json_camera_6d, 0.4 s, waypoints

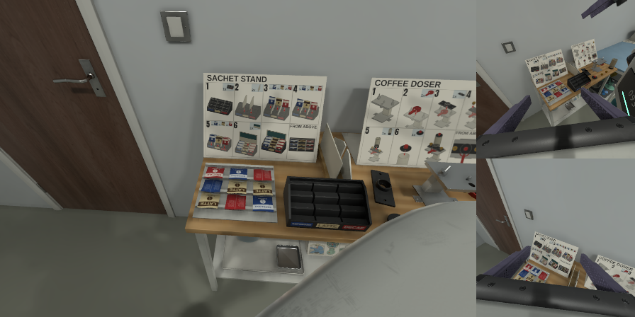R 225 -258 250, -29 -16 95, 95 -15 26, 128. L -210 10 143, 47 -11 87, 85 32 -42, 128. Base. Camera 569, 0 -72 -70
{"right": {"position": [0.225, -0.258, 0.250], "rotation": [-0.102, -0.976, -0.193, 0.953, -0.152, 0.264], "gripper": 0.128}, "left": {"position": [-0.210, 0.010, 0.143], "rotation": [0.231, -0.943, -0.239, 0.850, 0.315, -0.422], "gripper": 0.128}, "base": [0.000, 0.000, 0.000]}

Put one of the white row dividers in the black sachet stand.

{"right": {"position": [0.225, -0.258, 0.250], "rotation": [-0.103, -0.976, -0.192, 0.953, -0.152, 0.261], "gripper": 0.128}, "left": {"position": [-0.211, 0.010, 0.142], "rotation": [0.231, -0.943, -0.240, 0.851, 0.315, -0.420], "gripper": 0.128}, "base": [0.000, 0.000, -0.170]}
